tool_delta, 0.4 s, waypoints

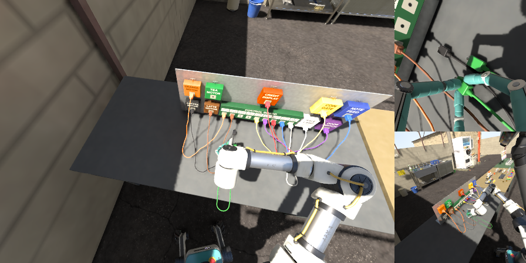R 165 714 292, 23 70 67, -22 71 -67, 9, tips 0 -5 197, 13 5 199, -13 5 200. Base. Camera 746, 0 89 46, 100 0 0

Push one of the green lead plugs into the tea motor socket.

R487429449504496496502t500513495i477488490m525488489 B500500500
